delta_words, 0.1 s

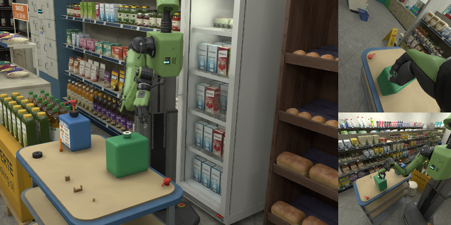R -99 559 1694, 8 100 1, -24 2 -97, 8, tips 15 34 125, 24 55 126, 6 59 126, -10 43 56. Base. Camera 801, 1 29 96, 100 -2 0

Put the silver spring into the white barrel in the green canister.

R right 0 tipaway 0 close 8t500508498i498497499m500496499r500500500 B500500466
